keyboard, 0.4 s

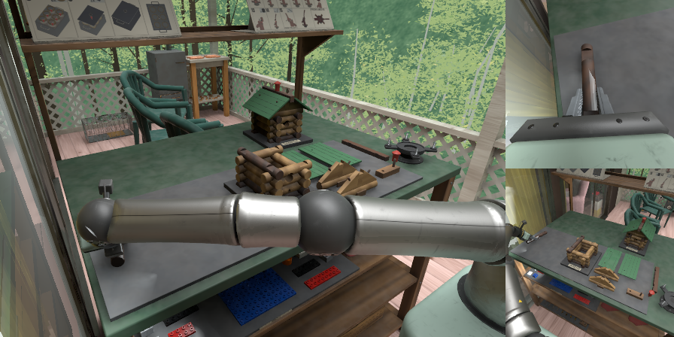R -314 477 591, -28 71 65, 92 0 39, 26. Camera 504, 0 44 90, 100 0 0

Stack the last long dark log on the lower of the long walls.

> d5 r29 w4 x8
